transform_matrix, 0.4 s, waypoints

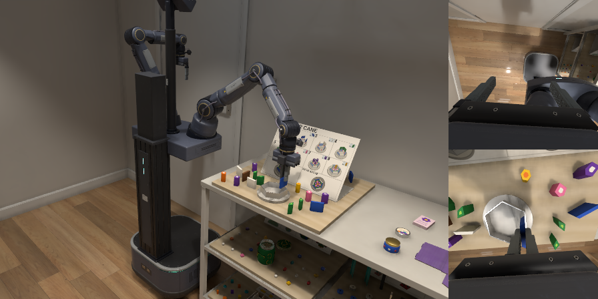R 8 -707 123, 0 0 -100, -1 -100 0, 9. L 269 267 400, 0 0 -100, 0 -100 0, 110. Base. Camera -1210 -1404 776, 71 61 -36, 66 -75 4
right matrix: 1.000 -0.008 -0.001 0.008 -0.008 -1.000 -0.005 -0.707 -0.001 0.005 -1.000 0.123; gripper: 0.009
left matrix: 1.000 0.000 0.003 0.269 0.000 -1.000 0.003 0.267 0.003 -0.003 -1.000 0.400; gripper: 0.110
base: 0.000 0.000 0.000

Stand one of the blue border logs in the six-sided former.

right matrix: 1.000 -0.008 -0.013 0.010 -0.008 -1.000 0.000 -0.707 -0.013 0.000 -1.000 0.084; gripper: 0.006
left matrix: 1.000 0.000 0.002 0.269 0.000 -1.000 0.002 0.266 0.002 -0.002 -1.000 0.400
